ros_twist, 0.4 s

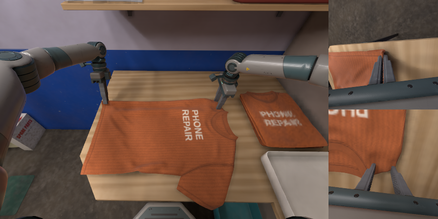R 670 -296 816, 5 0 -100, 100 0 5, 45. L 669 317 833, -41 1 -91, 91 0 -41, 4. Base. Head 0 50. Camera 134 0 1408, 64 0 -77, 0 -100 0

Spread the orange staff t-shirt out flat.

right_twist: {linear: {x: 0.001, y: 0.001, z: -0.002}, angular: {x: 0.00, y: 0.00, z: 0.00}}
right_gripper: {position: 0.042}
left_twist: {linear: {x: 0.000, y: 0.000, z: 0.000}, angular: {x: 0.00, y: 0.00, z: 0.00}}
left_gripper: {position: 0.001}
cmd_vel: {linear: {x: 0.000, y: 0.000}, angular: {z: 0.000}}
head: {pan: 0.00, tilt: 0.00}
